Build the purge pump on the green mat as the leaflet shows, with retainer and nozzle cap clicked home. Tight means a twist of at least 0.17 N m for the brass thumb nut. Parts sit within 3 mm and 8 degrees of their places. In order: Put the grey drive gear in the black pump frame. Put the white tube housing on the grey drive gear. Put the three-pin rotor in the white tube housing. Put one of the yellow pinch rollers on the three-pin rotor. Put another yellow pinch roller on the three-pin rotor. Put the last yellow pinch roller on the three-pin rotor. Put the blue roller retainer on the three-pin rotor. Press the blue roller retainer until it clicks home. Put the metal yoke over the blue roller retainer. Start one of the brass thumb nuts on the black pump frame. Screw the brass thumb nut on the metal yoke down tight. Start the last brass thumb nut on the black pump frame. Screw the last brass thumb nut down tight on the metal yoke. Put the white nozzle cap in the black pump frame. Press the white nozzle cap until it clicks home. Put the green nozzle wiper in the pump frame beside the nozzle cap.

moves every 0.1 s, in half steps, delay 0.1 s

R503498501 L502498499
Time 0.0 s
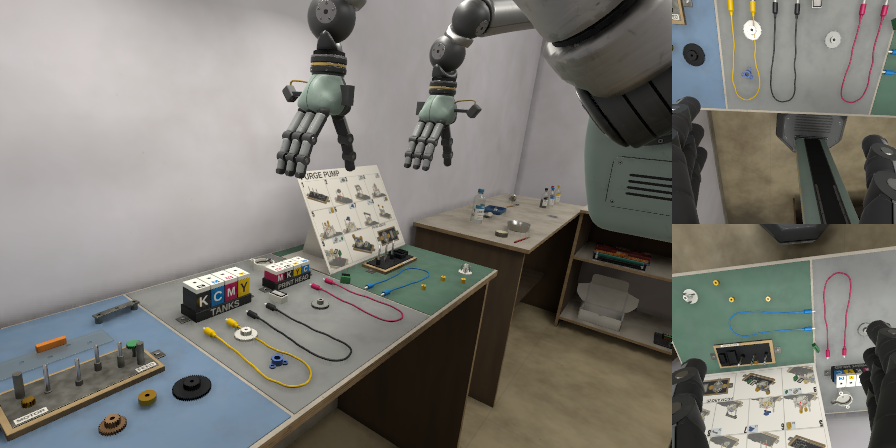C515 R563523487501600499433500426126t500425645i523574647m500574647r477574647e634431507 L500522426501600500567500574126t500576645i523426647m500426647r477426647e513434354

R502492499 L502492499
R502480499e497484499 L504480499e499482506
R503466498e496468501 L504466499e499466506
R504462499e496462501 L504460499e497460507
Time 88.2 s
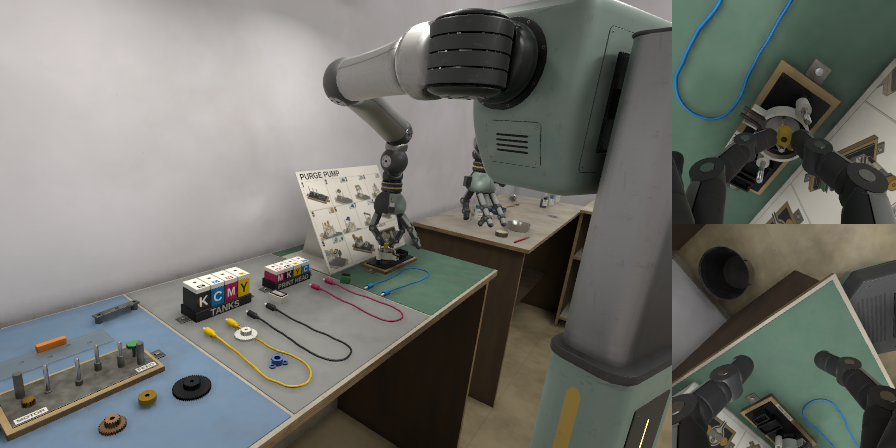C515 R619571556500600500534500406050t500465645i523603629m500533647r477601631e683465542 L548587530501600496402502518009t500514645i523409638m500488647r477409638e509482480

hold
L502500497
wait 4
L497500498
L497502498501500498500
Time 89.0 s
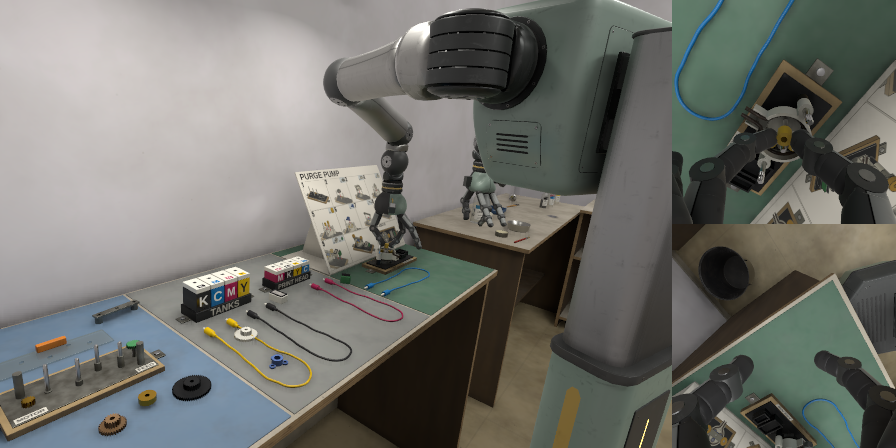C515 R619571556500600500534500406050t500465645i523603629m500533647r477601631e683465542 L548587530501600496402502518009t500514645i523409638m500488647r477409638e509483480

L498506499
L500508497
L500508497
L500506500
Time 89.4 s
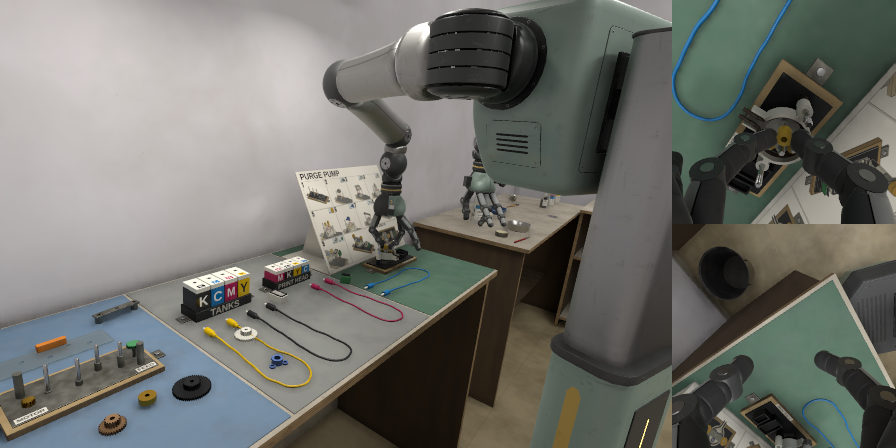C515 R619571556500600500534500406050t500465645i523603629m500533647r477601631e683465542 L548589530502600496402503518009t500514645i523409638m500488647r477409638e509484479

L500506500
L500506497
hold
hold
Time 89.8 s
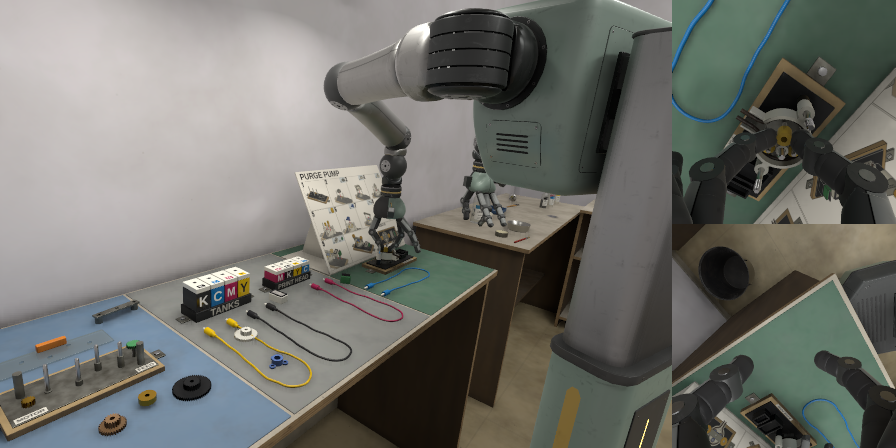C515 R619571556500600500534500406050t500465645i523603629m500533647r477601631e683465542 L548590531502600496402503517009t500514645i523409638m500488647r477409638e509485480

hold
Lt500499500m500503499
L500496497t500499500m500501500
Lt500501500m500499500
hold
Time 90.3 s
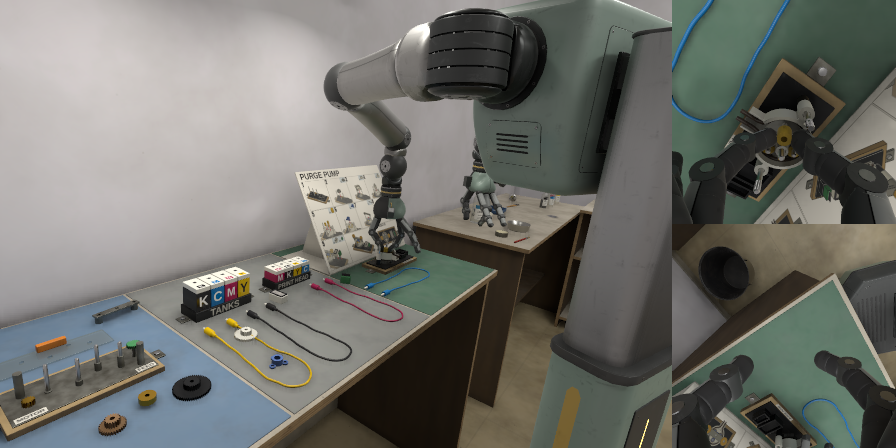C515 R619571556500600500534500406050t500465645i523603629m500533647r477601631e683465542 L548590531502600496402502518010t500515645i523409638m500487647r477409638e509485480

Lt500501500m500499500
Lt500502500m500499500
L500496497t500505500i500499500m500495500r500499500
Li500494496r500494496
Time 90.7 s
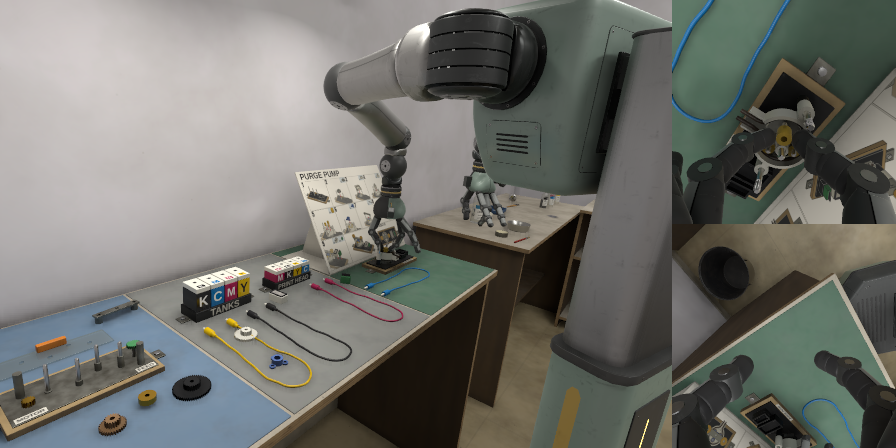C515 R619571556500600500534500406050t500465645i523603629m500533647r477601631e683465542 L548590531502600496402502518013t500516645i523409637m500485647r477409638e509485480

Li500492494r500492494
Li500492494r500492494
L498496496r500494495
L499480494t500504500i500497498m500497500
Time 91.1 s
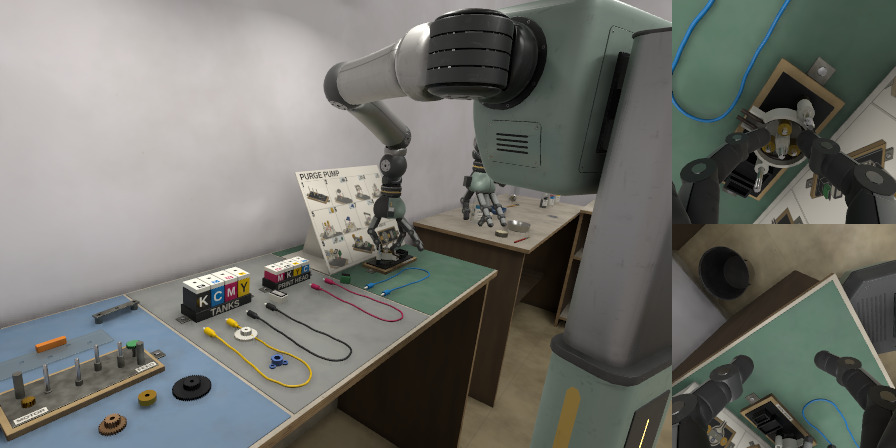C515 R619571556500600500534500406050t500465645i523603629m500533647r477601631e683465542 L548590531502600496402502518021t500520645i523401632m500481647r477401632e509484480

L498460493i500497498r500498498
L489442481500494500500
Re496502502 L476434462500488500500r500499499e461448478
L460454434500482500500e439452461
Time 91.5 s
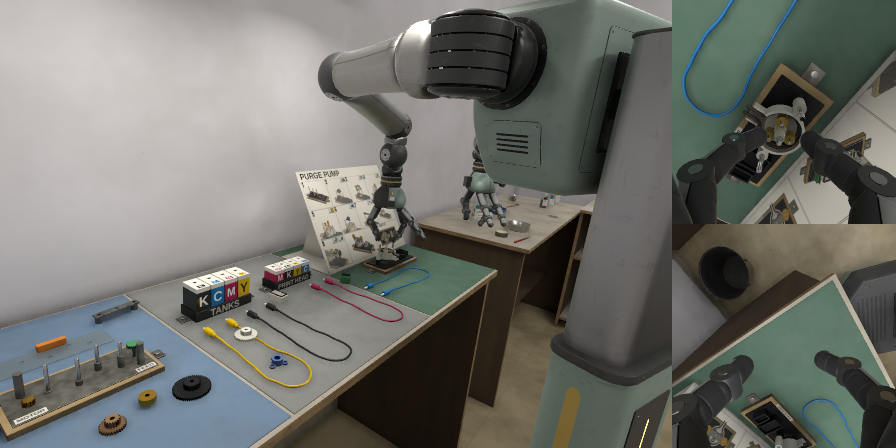C515 R619572556500600500534500406050t500465645i523603629m500533647r477601631e683465542 L546581528502600497401502515027t500523645i523397629m500479647r477398630e506480478

L445482407498474499500e421478442
R498498496 L436496396498470499500e414494429
L435498397499470502500
L438500400499470502500
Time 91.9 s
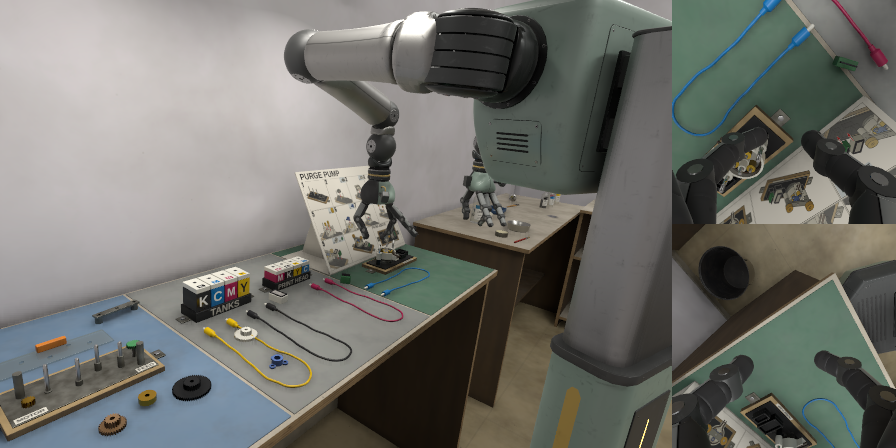C515 R619571556500600500534500406050t500465645i523603629m500533647r477601631e683465542 L534576509502600497400502495028t500524645i523397629m500478647r477398629e489473466

L440500401500470500500
L438500400500472500500
L437500398499472502500e444500402
L437500398499470502500e451494397
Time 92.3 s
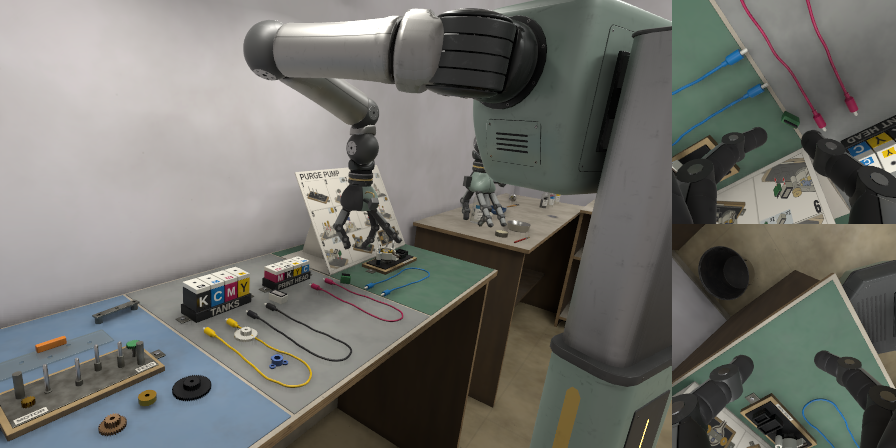C515 R619572556500600500534500406050t500465645i523603629m500533647r477601631e683466542 L519576485502600498404501471028t500524645i523397629m500478647r477398629e471474440

L438498400499470502500
L438498400500470500500
L438502400500472500500
L439500402499472502500
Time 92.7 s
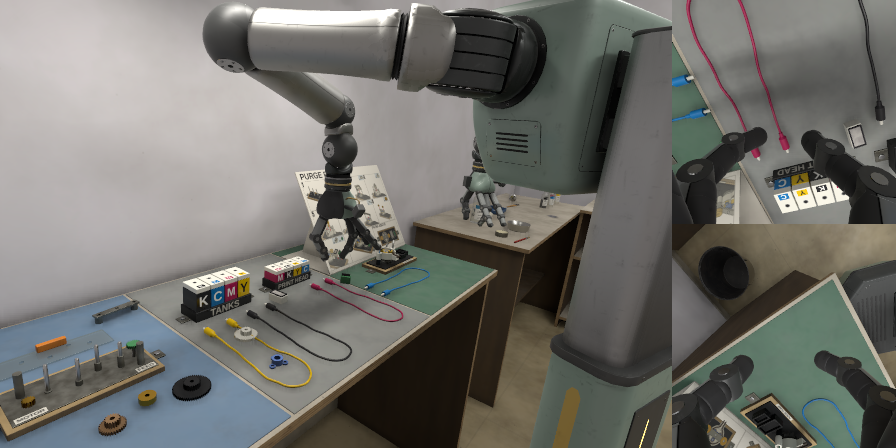C515 R619571556500600500534500406050t500465645i523603629m500533647r477601631e683465542 L507576466502600499412501452028t500524645i523397629m500478647r477398629e464474420

L438498400499470502500
L441498399499470502500
L444500396500470503500
L450500394500470503500
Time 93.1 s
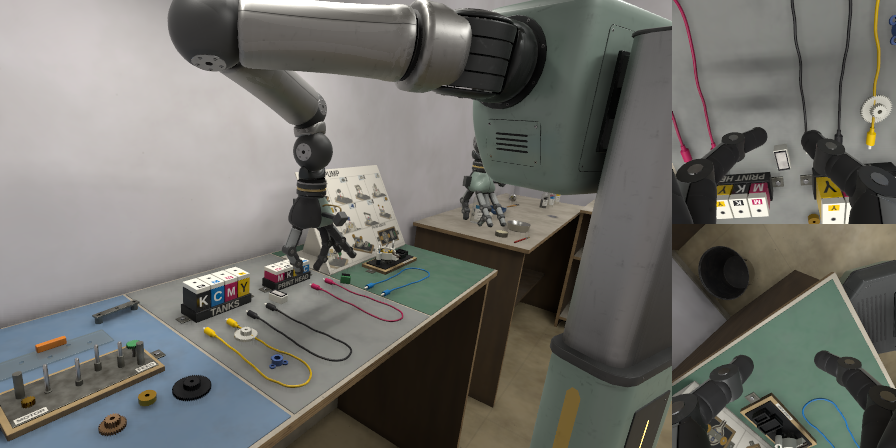C515 R619571556500600500534500406050t500465645i523603629m500533647r477601631e683465542 L494576444501600499425500434028t500524645i523397629m500478647r477398629e463477388

L460500391502470501500
L474500386502470501500
L488504387500470500500e578506376
L493520394500472500500e574486403
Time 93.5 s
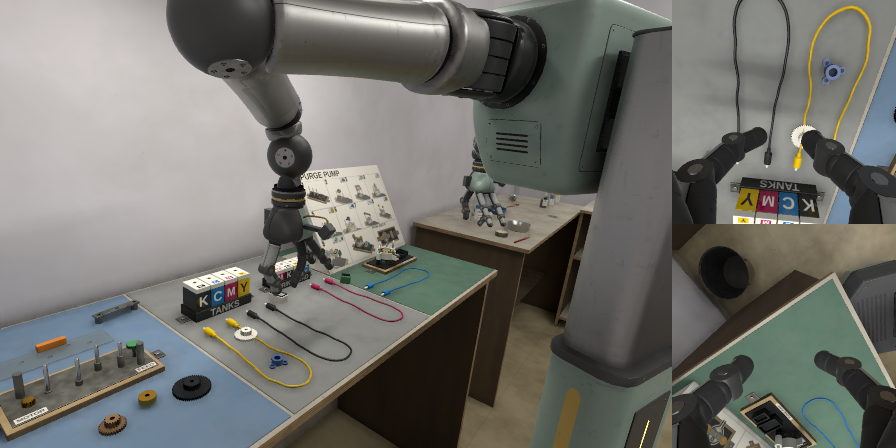C515 R618571556500600500534500406050t500465645i523603629m500533647r477601631e683466542 L486577417501600500445501417028t500524645i523397629m500478647r477398629e481481349

L495542411500478503500e561480434
L497564445500486503500
L499576479499494502500
L498564496
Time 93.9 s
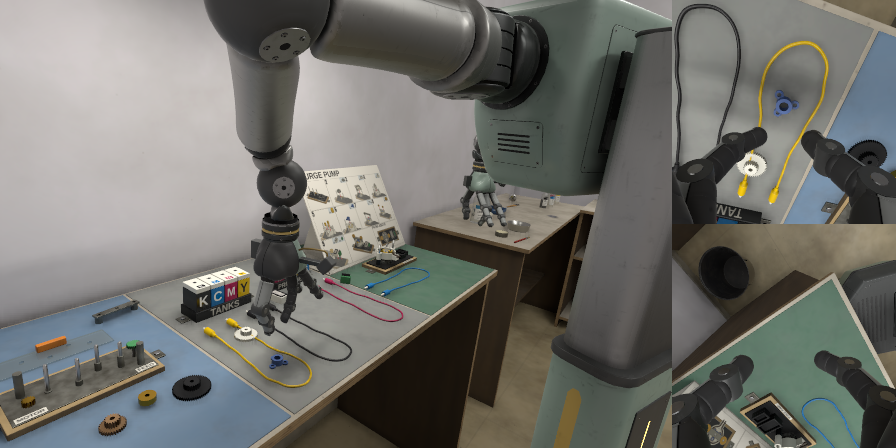C515 R619571556500600500534500406050t500465645i523603629m500533647r477601631e683466542 L485589404500600500454500411028t500524645i523397629m500478647r477398629e487478342

L500542500
L504518498
hold
L502498497
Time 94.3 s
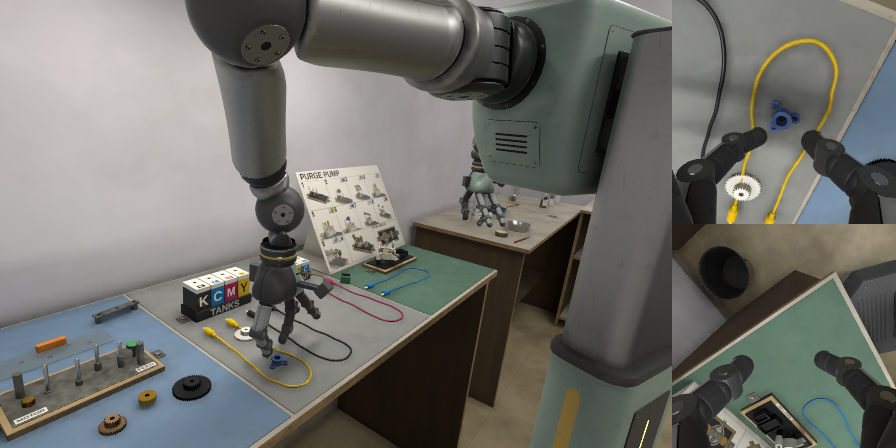C515 R618571556500600500534500406050t500465645i523603629m500533647r477601631e683466542 L485595404500600500454500411028t500524645i523397629m500478647r477398629e484479345

hold
hold
hold
L502498501
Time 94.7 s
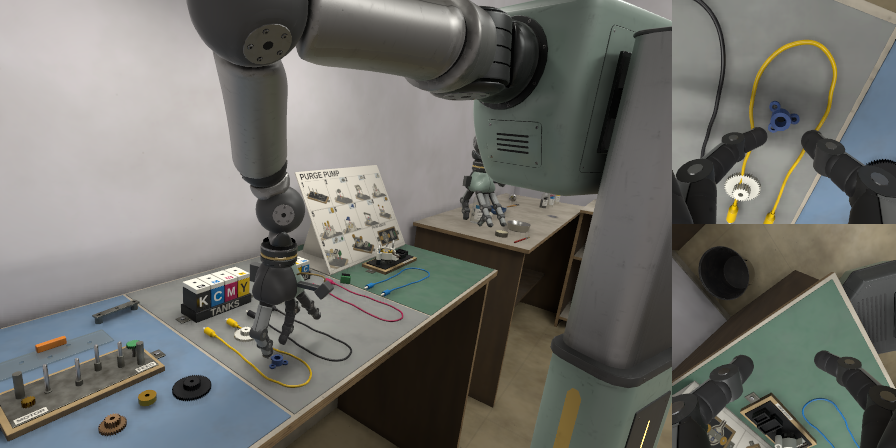C515 R618571556500600500534500406050t500465645i523603629m500533647r477601631e683466542 L485595404500600500454500411028t500524645i523397629m500478647r477398629e484479345

L503498502
hold
hold
hold
L504510498500502500500
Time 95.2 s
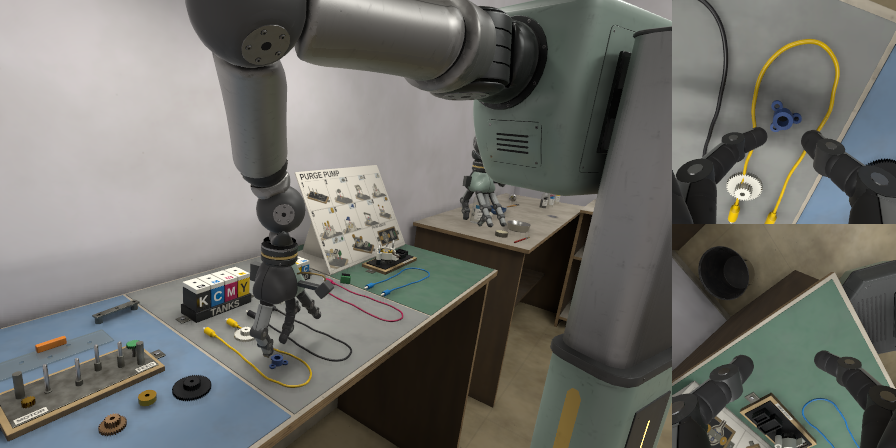C515 R618571556500600500534500406050t500465645i523603629m500533647r477601631e683466542 L485595404500600500454500411028t500524645i523397629m500478647r477398629e484479345

L504520498
L504524498500502500500
L504522498
L503520500e483498519
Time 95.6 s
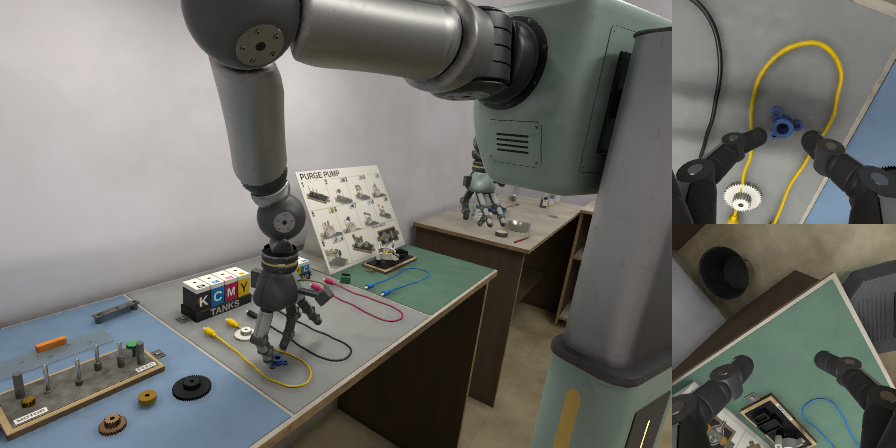C515 R618571556500600500534500406050t500465645i523603629m500533647r477601631e683466542 L486600404500600500453500412028t500524645i523397629m500478647r477398629e481480348

L501516498e487498517
L503508500e490498510
L500504500502500501500
Lm500499500
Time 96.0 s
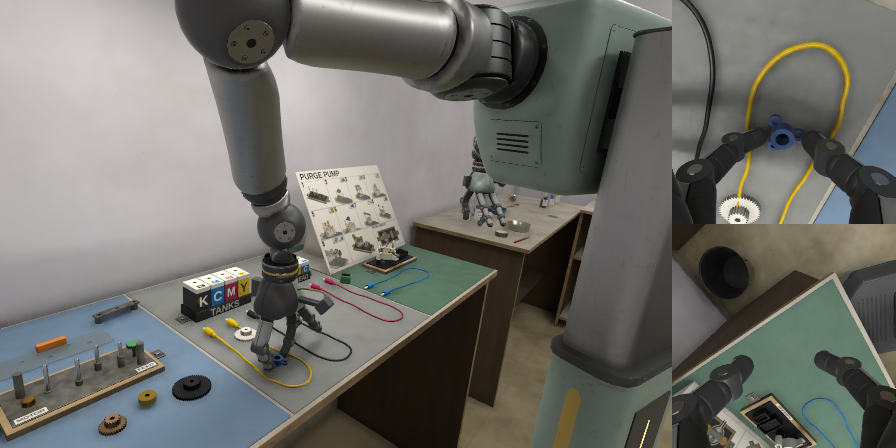C515 R619571556500600500534500406050t500465645i523603629m500533647r477601631e683465542 L486602404500600500453500412028t500524645i523397629m500479647r477398629e479479350

hold
L500502500t500498500m500502500
L499500502t500495500m500505500
L499496502t500491500
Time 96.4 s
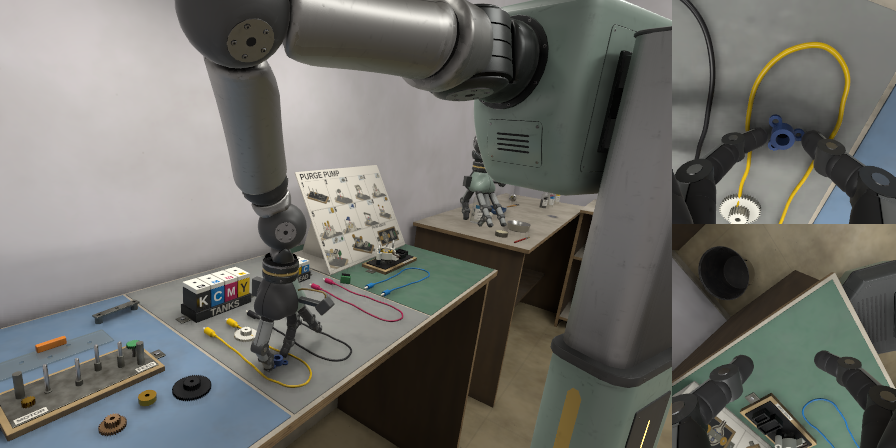C515 R619571556500600500534500406050t500465645i523603629m500533647r477601631e683466542 L486602404500600500453500412027t500524645i523397629m500479647r477398629e479479350

L499496502t500495500m500505500
Lt500495500m500501500
L501498498t500499499m500503499
Lt500496498i500502501m500507497r500502502
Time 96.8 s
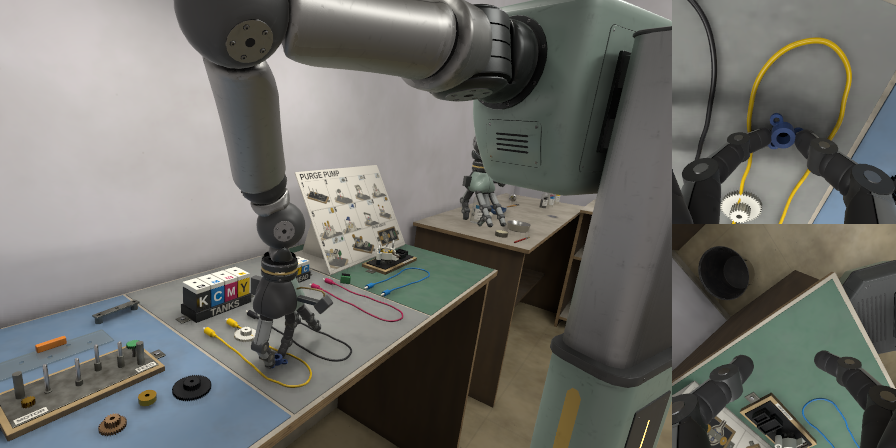C515 R618571556500600500534500406050t500465645i523603629m500533647r477601631e683466542 L485602405500600500453500412018t500518645i523397629m500482647r477398629e479479350

Lt500494498i500506505m500511496r500506505
Lt500494498i500506505
Li500506505m500509497r500506505
Lt500494498i500506505r500506505
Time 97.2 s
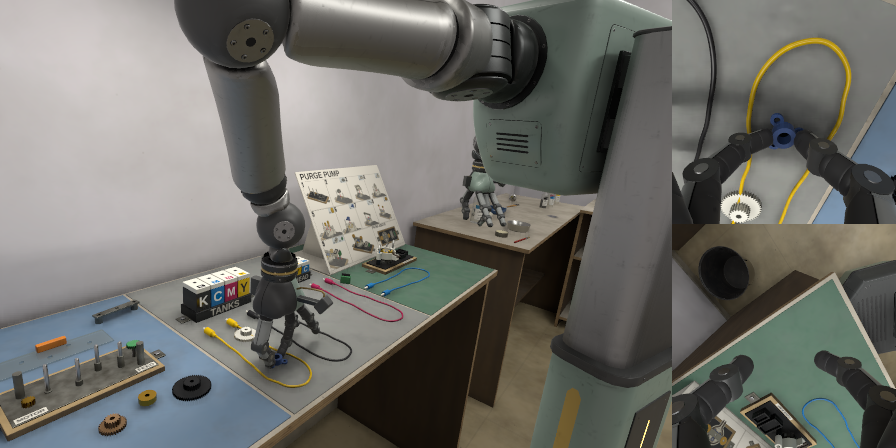C515 R618571556500600500534500406050t500465645i523603629m500533647r477601631e683465542 L485602405500600500453500412016t500517645i523403634m500484646r477403634e480479350

Li500507505r500507505
Li500507505r500507505
hold
L502498497i500504503r500505503
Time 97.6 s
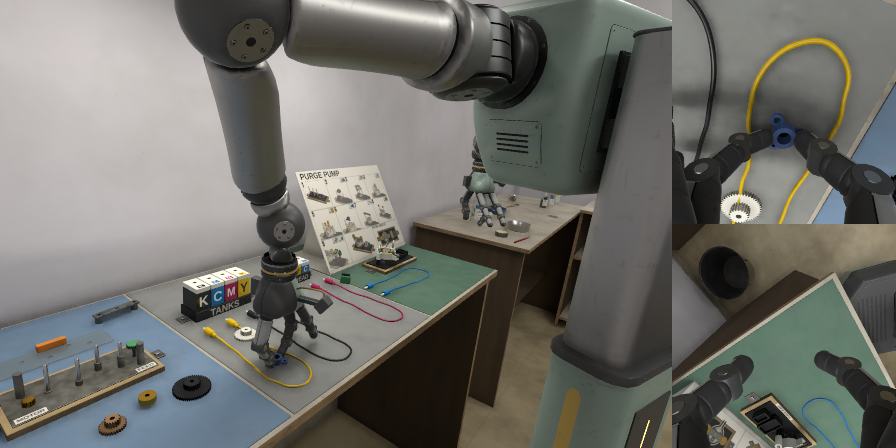C515 R618571556500600500534500406050t500465645i523603629m500533647r477601631e683465542 L485602405500600500453500412016t500517645i523411640m500484646r477411640e480479350

hold
Li500501500
Li500499499r500502501
Lr500503501
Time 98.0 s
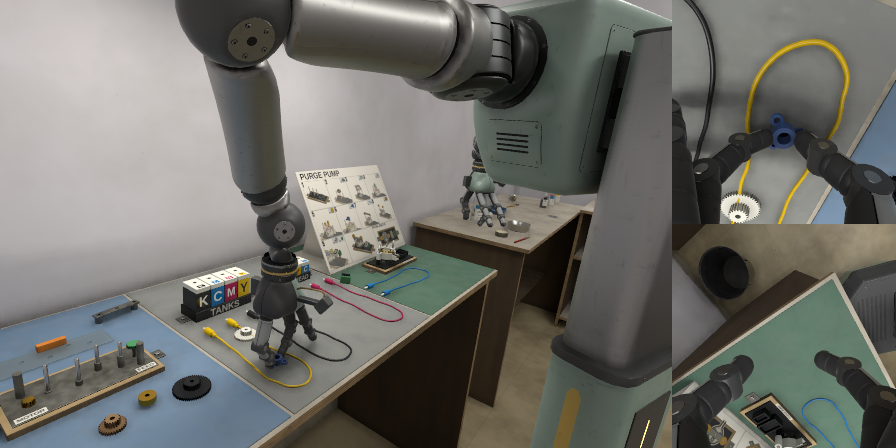C515 R618571556500600500534500406050t500465645i523603629m500533647r477601631e683465542 L485602404500600500453500412016t500517645i523414642m500484646r477415642e480479350

L503488500
L503470500r500503501
L503446500r500504502
L501420498
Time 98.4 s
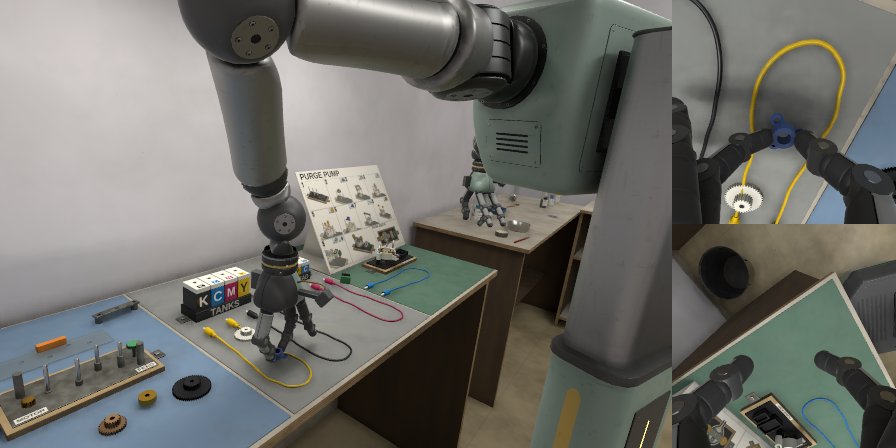C515 R618571556500600500534500406050t500465645i523603629m500533647r477601631e683465542 L486596405500600500453500412016t500517645i523416643m500484646r477419644e483477346

L503406512500506500500
L505408539500514500500
L508434572498524499500
L509470600498534499500
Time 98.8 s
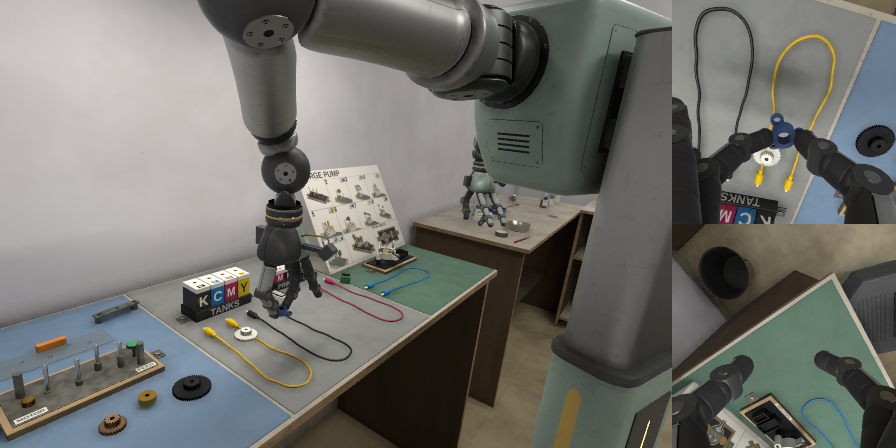C515 R619571556500600500534500406050t500465645i523603629m500533647r477601631e683465542 L486579410499600501447500415016t500517645i523416643m500484646r477421645e485475343

L515492618498540499500
L527500616500542500500
L540498612500542500500
L552496603500540500500e455514644
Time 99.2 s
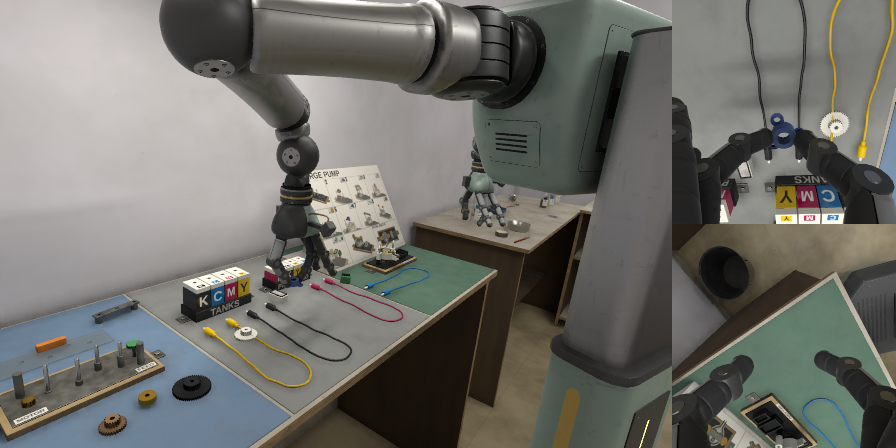C515 R618571556500600500534500406050t500465645i523603629m500533647r477601631e683465542 L491577438500600500421500438016t500517645i523416643m500484646r477421645e467481375

L559496601502540501500
L563498602502540501500e482498655
L566500601500540500500e494474662
L562498600500540500500e508460657
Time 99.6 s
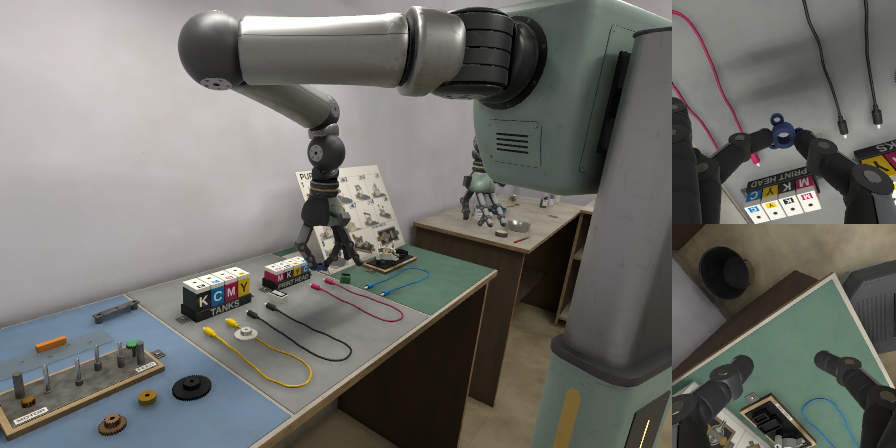C515 R619571556500600500534500406050t500465645i523603629m500533647r477601631e683466542 L503577458500600500408500461016t500517645i523416643m500484646r477421645e462482399

L561496598500540500500e523476644
L562498596502540501500e533492628
Re497500500 L564498597503540500500e543496621
L563498599501540498500
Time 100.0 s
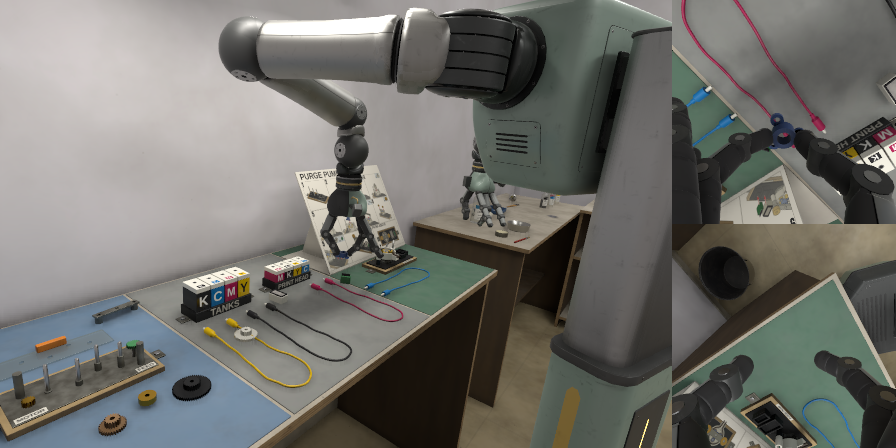C515 R619572556500600500534500406050t500465645i523603629m500533647r477601631e683466542 L516577480500600500400500491016t500517645i523416643m500484646r477421645e467476431

L563496599500540500500
L561498598502540501500
L563498599503540500500
L561498598501540498500
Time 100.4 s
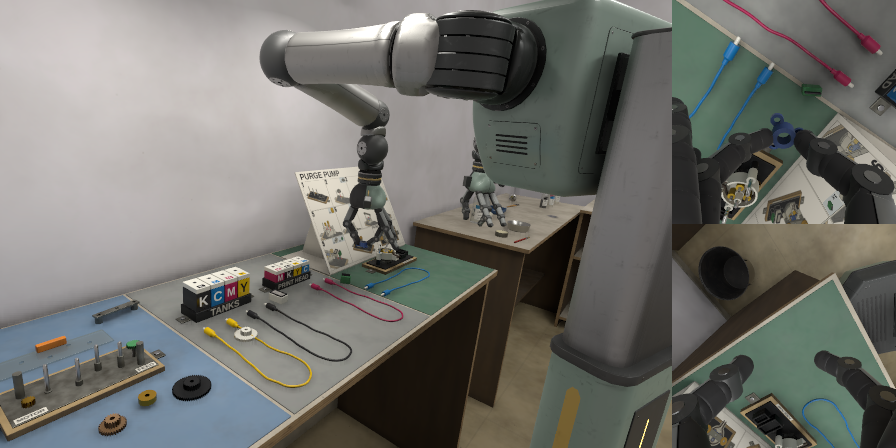C515 R619572556500600500534500406050t500465645i523603629m500533647r477601631e683465542 L531577505500600499403500525016t500517645i523416643m500484646r477421645e483476459

L561498598500540500500e582492583
L563498599502540501500
L556506588503536500500
L547522574503530500500
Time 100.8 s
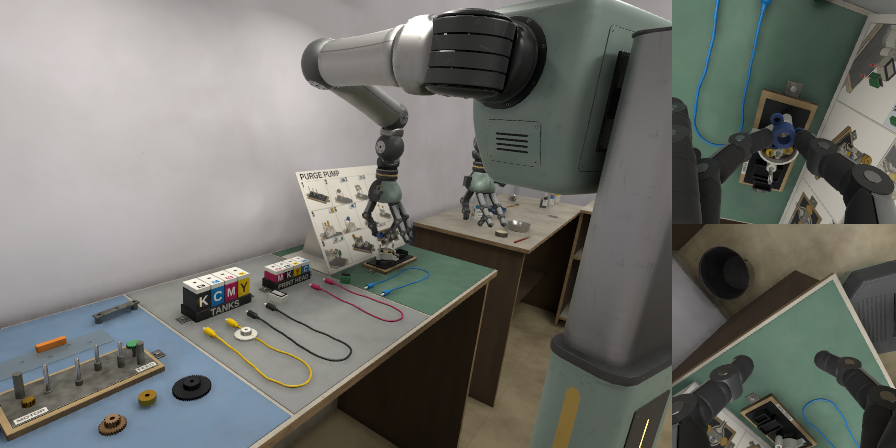C515 R619572556500600500534500406050t500465645i523603629m500533647r477601631e683465542 L543577524500600499413501550016t500517645i523416643m500484646r477421645e497475473

L528532549503520500500
L511534521503510500500
L500526503
L500512497
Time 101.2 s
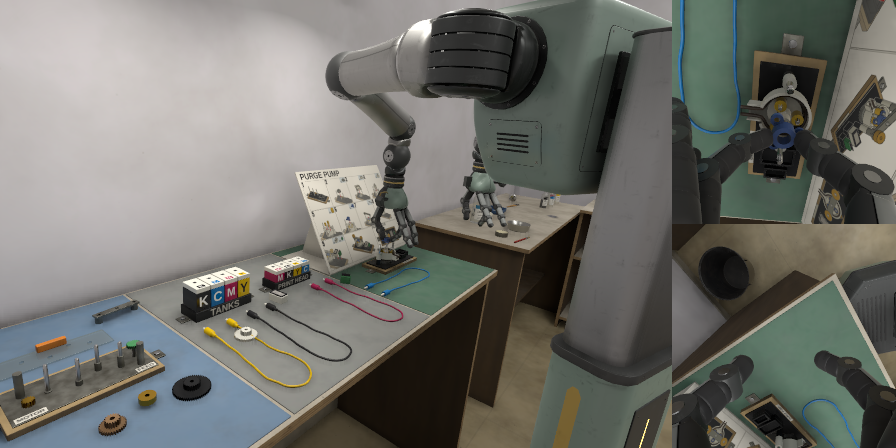C515 R619572556500600500534500406050t500465645i523603629m500533647r477601631e683465542 L549585534500600500420501560016t500517645i523416643m500484646r477421645e510480480

L498502496500500500500
L500498497
hold
L500496497502502501500
